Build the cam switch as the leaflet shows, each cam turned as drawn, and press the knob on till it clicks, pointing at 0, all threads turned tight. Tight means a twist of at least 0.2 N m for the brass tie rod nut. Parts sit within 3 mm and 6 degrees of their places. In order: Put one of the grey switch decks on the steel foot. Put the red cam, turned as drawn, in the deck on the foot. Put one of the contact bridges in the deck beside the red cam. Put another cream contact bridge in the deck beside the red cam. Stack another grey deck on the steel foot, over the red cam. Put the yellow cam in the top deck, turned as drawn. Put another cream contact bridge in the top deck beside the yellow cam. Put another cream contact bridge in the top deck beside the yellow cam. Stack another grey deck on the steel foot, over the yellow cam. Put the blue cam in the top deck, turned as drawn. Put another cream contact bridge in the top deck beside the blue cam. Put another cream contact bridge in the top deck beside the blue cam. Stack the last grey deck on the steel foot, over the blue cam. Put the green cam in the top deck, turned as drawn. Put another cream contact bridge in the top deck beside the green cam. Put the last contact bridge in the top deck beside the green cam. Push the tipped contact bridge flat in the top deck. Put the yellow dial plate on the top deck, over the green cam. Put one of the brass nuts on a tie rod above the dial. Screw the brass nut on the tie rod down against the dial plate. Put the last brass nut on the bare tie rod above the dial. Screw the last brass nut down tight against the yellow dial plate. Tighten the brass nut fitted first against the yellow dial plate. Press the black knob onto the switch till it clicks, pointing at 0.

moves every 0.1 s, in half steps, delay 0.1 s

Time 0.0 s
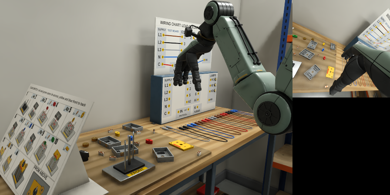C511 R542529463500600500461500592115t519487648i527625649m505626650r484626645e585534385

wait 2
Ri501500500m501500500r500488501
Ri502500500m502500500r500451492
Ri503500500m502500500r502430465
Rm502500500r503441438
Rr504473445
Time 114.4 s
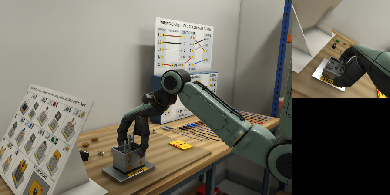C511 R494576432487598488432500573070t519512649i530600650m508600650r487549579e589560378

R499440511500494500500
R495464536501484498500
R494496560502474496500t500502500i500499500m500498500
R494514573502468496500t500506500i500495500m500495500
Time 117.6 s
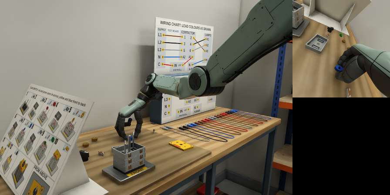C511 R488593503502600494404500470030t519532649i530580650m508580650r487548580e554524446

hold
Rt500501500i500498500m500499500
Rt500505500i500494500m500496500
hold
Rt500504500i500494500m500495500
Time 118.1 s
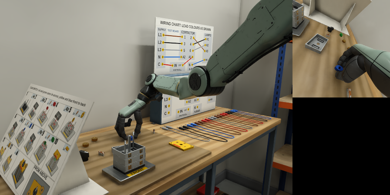C511 R487593503502600494405500470023t520535649i530575650m509579650r487548580e554524445

R503504499t500504500i500496500m500495500
Rt500504500m500495500
Rm500495500
Rt500502499i500497499m499499499r500500499
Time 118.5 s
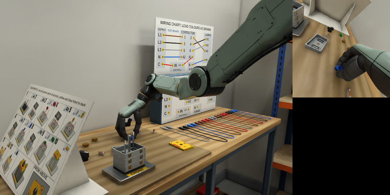C511 R487593503502600494405500470017t519539649i531573651m509576650r487548580e555524445

Rt501505498i499494498m499498498r500500497
Rt501509497i499493498m499496498r500500496
R502500501
R502492501i499493498r500500496
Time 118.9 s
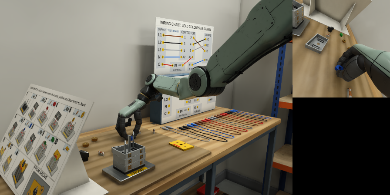C511 R488593503502600494404500470013t519540648i531572650m508573649r487548576e555524445

R502482501t502508498
R499474502t502509498i499493498m500497499r500500497
R499474502r500501497
R500484500
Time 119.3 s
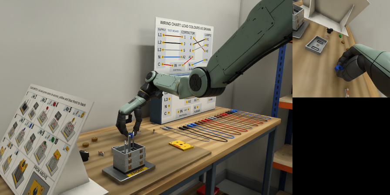C511 R488588503502600494404500471013t519540648i531571650m508573649r487549573e555524445

Rr500501497
hold
Rr500501497
hold
R500490500e500490500
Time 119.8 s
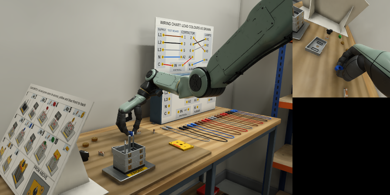C511 R488588503502600494404500471013t519540648i531571650m508573649r487550569e555524445

R500476500t503509498i498492498r500501499e500476500
R500460500e500464500
R500450500e500460500
R500452500e500460500
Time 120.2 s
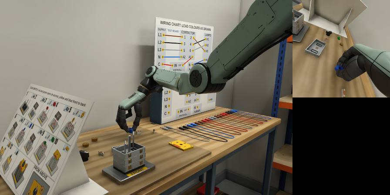C511 R488583503502600494404500471013t519540648i531571651m508573649r487551568e555520445

R500458500e500460500
R500460500e500460500
R500462500e500460500
R501462498e500460500
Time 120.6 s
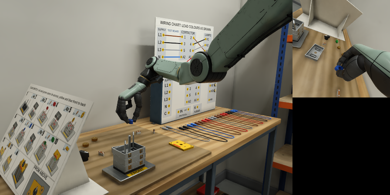C511 R488572503502600494404500471013t519540648i530571651m508572649r487551567e555509445

R501464498e500458500
R500476500e500462500
Re499480502
hold
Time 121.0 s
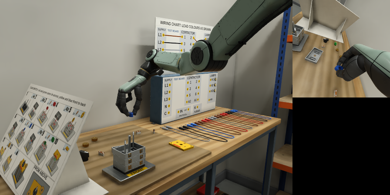C511 R488565503502600494404500470013t519540648i530571651m508572649r487551567e555502445

hold
hold
hold
R501494480
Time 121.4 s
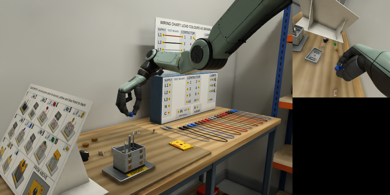C511 R488566503502600494404500470013t519540648i530571651m508572649r487551567e555502445

R502490461500498500500
R504490439500496500500
R503488423500494500500
R504490408500492500500
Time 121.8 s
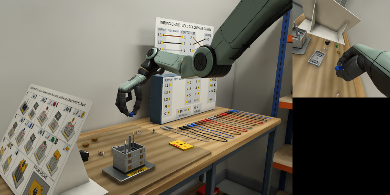C511 R488564495502600494405500469013t519540648i530571651m508572648r487551567e557509438

R504488401498492499500
R504488396498492499500
R504490396498490499500
R505490394498490499500
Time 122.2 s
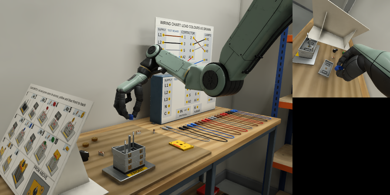C511 R489561472502600495407501463013t519540648i530571651m508572648r487551567e562523419

R505490394497492501500
R506492395497492501500
R505494397498492499500
R505498403498492499500
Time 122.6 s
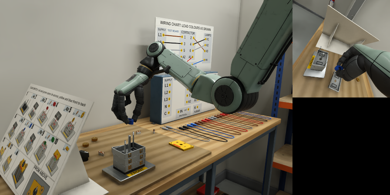C511 R491559452502600495409500458013t519540648i530571651m508572648r487551567e566529408

R504504414498492499500
R502512436498494499500
R500516460
R501510480497498501500
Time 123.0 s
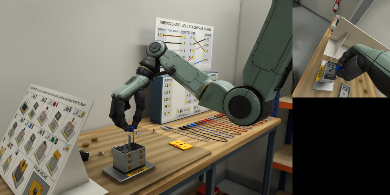C511 R491560433503600496412501453013t519540648i530571651m508572648r487551567e571533398

R501504494
hold
hold
R499498502498500499500
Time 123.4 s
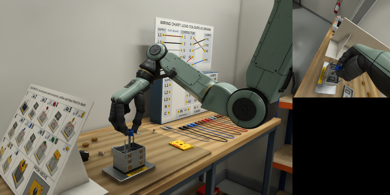C511 R492561431503600495412500453013t519540648i530571651m508572648r487551567e572534396

R501500503496500500500
R501500503
R499502502497498501500
R499504502497498501500
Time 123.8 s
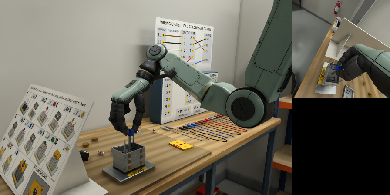C511 R492561431503600493412499452013t519540648i530571651m508572648r487551567e571533397

R499506502497500501500
R499508502497500501500
R500510500
R502508501
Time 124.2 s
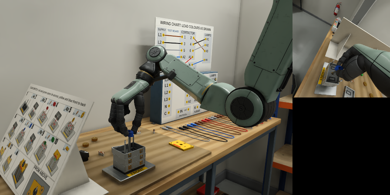C511 R491563431503600491412498452013t519540648i530571651m508572648r487551567e571533397

hold
R500500500
hold
R500502500
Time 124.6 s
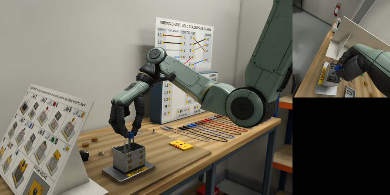C511 R491564431502600491412498452013t520540648i530571651m508572648r487551567e571533397

R500514500
R500528500
R500538500
R500540500
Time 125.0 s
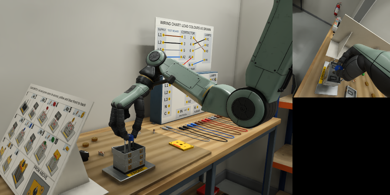C511 R491567431503600490412498452013t520540648i530571651m508572648r487551567e572534397

R500530500
R500518500t502507498i499494497
R500510500t501502499i500498499m500499500
Rt500499500i500501500m500501500
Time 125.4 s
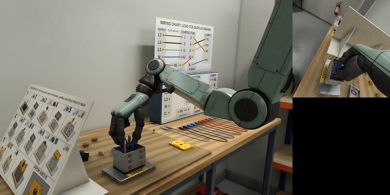C511 R491573431503600490412498452013t520540648i530571650m508572648r487551567e573534396

hold
Ri500501500m500502500
Rt500499500i500501500
Rt500497500i500503500m500503500
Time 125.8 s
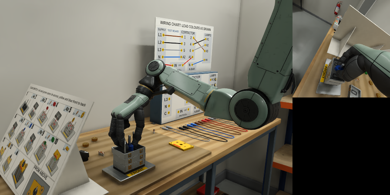C511 R491574431502600491412498452016t519538648i531573651m508573649r487551567e573534396

Rm500502500
Ri500503500m500501500r500499502
hold
hold
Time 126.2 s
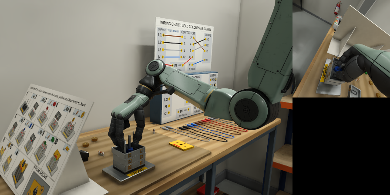C511 R491574431502600491412498452022t519535648i531576651m508576649r487551568e573534396

hold
R500480500
R500458500
R498434499i500501500m500500501r500499504
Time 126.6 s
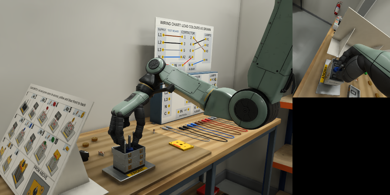C511 R491571431502600491412498452022t519535648i531577651m508576649r487550569e573534396

R496420495500502500500t500499500i500502499m500502501r500499506
R488412487499506502500t500496500i500505499m500505501r500499507
R480410478498512504500r500499506
R468412466497516505500r500499504
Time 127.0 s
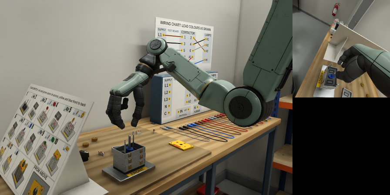C511 R490553429501600491411496455028t519533648i531580650m508579650r487549576e570533398

R457418456499522506500
R450424448498526508500m500501500r500500501
R445428445498528508500
R441434440496528507500
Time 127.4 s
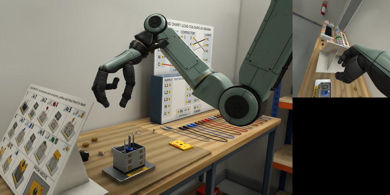C511 R480535419494599490405492471031t519532648i531582650m508581650r487548579e566532397

R435442438496530507500
R427454436497534505500
R424466434497534505500
R420486432495534504500
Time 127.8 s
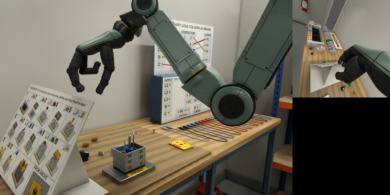C511 R462523404487599491401487498031t519531648i531582650m508581650r487548579e557530391

R418508436495534502500
R421534444496532500500i500499500
R425558453498530499500
R434578462498526499500
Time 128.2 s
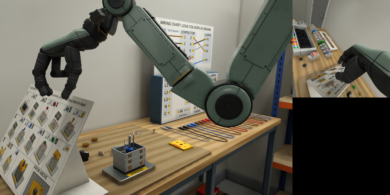C511 R447527392486599491403488520031t519531648i531581650m508581650r487548579e551529385

R441588470498520499500
R449596476501518498500
R455600483502516496500
R457604487502514496500
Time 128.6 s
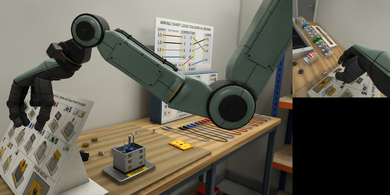C511 R434546385487599492407490535031t519531648i531581650m508582650r487548579e550529380

R459604488502512496500
R464606491502512496500
R466606492500512496500
R470602493500510496500
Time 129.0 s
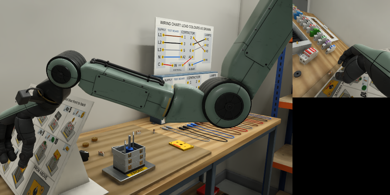C511 R424571382490599494411494545031t519531648i531581650m508582650r487548579e544526377

R475592496502508496500
R483572498501506498500
R491550500501504498500
R499528502
